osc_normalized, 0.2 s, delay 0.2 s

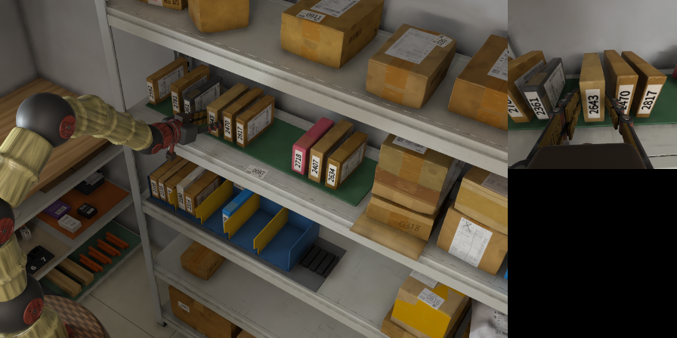R 821 111 443, 94 -2 -34, -2 -100 0, 48. Base. Camera -233 -797 1483, 61 43 -67, 58 -81 0

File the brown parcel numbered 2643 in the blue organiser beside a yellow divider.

[0.003, 0.001, -0.001, -0.003, 0.004, -0.001, 0.88, 0.000, 0.000, 0.000]
